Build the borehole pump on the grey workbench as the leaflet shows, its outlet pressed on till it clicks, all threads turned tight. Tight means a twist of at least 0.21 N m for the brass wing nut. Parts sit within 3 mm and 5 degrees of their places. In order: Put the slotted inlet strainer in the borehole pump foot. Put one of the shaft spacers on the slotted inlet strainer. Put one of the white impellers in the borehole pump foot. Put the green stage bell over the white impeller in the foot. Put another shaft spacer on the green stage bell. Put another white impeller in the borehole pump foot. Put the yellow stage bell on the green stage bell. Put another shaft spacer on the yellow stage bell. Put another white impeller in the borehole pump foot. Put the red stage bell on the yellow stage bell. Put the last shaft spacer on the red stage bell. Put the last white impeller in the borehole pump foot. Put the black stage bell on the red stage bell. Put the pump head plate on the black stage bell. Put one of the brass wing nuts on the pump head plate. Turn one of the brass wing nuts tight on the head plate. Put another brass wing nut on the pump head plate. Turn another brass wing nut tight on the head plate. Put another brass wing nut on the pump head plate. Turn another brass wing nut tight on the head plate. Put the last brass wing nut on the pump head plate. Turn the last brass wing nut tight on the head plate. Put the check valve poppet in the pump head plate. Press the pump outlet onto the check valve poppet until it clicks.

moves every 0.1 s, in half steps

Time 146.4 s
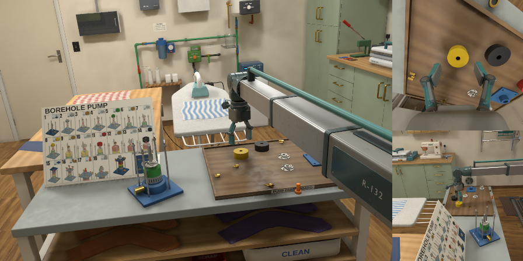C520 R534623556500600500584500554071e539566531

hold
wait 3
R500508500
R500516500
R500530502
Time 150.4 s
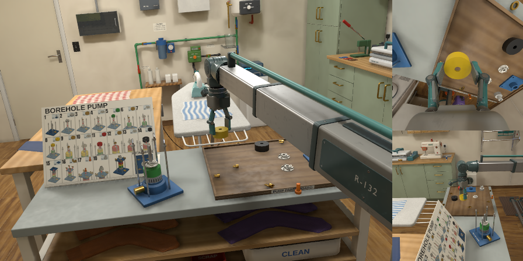C520 R512604541500600501584500554057e522551519

R396438429498500500500
R396438429
R396438429
R396440429
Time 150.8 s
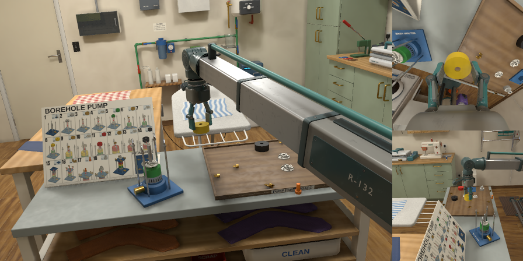C520 R495594530500600500584500554057e506541508

R396442429
R394448429
R391456426
R389468423
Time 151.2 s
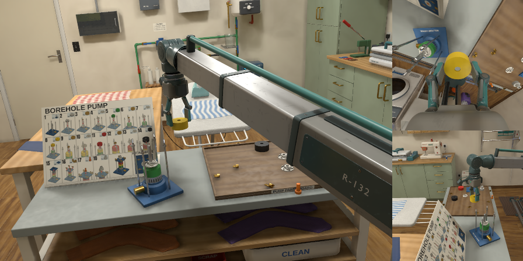C520 R477585518500600500584500554057e491533498

R387480423
R393494426
R401502434
R425506449
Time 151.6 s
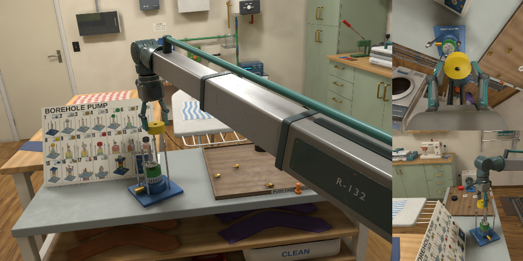C520 R460584506501600500584500554057e475531487

R448504465
R473502482
R488502491
hold
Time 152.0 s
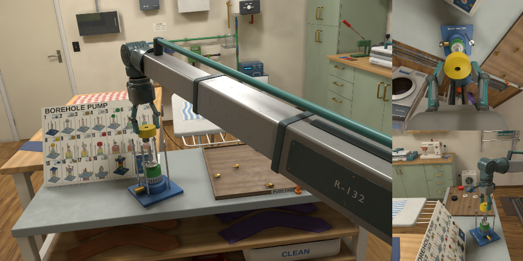C520 R455584502500600500584500554057e469532483

hold
hold
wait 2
R500510500
R500524500
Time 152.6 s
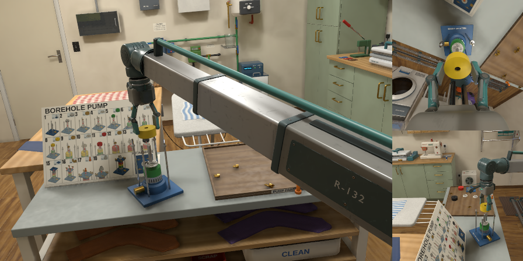C520 R455585502500600500584500554057e469532483

R500546500
R500562500
R500564500
R500556500
